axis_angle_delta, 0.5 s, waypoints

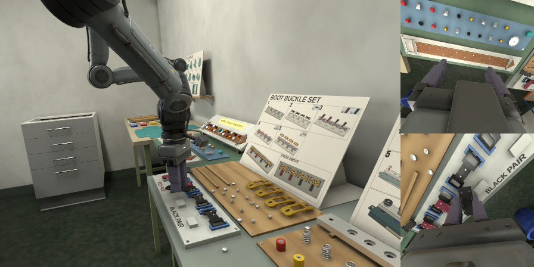R 174 -281 853, 0 0 -100, -65 -76 0, 27. L 351 303 1002, 0 0 -100, 0 -100 0, 94. Base. Camera 28 -943 1130, 31 93 -20, 94 -33 -7

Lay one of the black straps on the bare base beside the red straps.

right position: 0.6 -2.9 -0.4; rotation: 0.00 0.00 1.00 36.3; gripper: 1.8
base: 0.0 0.0 0.0
